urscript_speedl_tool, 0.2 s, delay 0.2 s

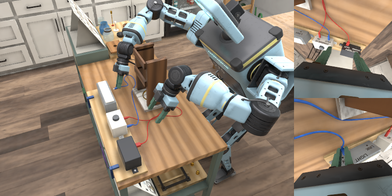R -177 856 1052, -22 84 -49, 44 -36 -82, 11. L 17 732 713, -46 88 -11, 38 8 -92, 70. Base. Camera 906, -1 67 74, 100 2 0

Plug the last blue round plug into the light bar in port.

speedl(in_tool([-0.008, 0.003, 0.009, 0.00, 0.00, 0.00]), a=5) # right
rq_move(255) # right
speedl(in_tool([0.000, 0.000, 0.000, 0.00, 0.00, 0.00]), a=5) # left
rq_move(93) # left
set_base([0.000, 0.000, 0.00])
